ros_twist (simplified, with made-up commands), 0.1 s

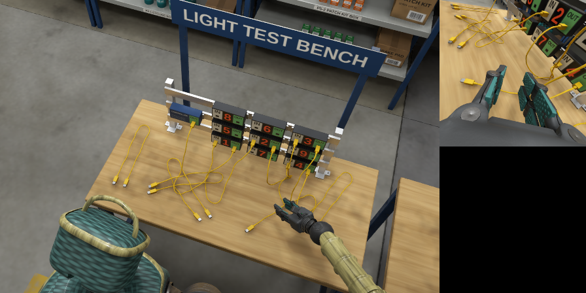R 598 -483 956, 63 54 -55, 66 -75 1, 36. Base. Camera -191 -264 2591, 54 4 -84, 11 -99 3

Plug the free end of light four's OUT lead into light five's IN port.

twist: {linear: {x: -0.018, y: 0.039, z: -0.012}, angular: {x: -0.12, y: 0.05, z: 0.49}}
gripper: {position: 0.036}
cmd_vel: {linear: {x: 0.000, y: 0.000}, angular: {z: 0.00}}
